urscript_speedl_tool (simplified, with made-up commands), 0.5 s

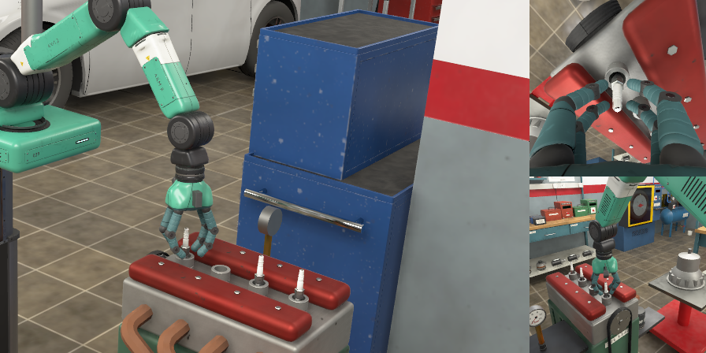R -89 777 1680, 5 99 -11, 90 0 43, 26, tips 18 -20 147, 18 21 147, -18 21 146, -18 -21 146. Camera 1754, 3 34 94, 100 -9 0

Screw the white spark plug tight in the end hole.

speedl(in_tool([-0.001, -0.001, 0.003, 0.00, 0.00, 0.02]), a=5)
rq_move(244)
set_thumb([0.000, 0.022, 0.000])
set_index([0.000, -0.023, 0.000])
set_middle([0.000, -0.014, 0.000])
set_ring([0.000, 0.017, 0.000])
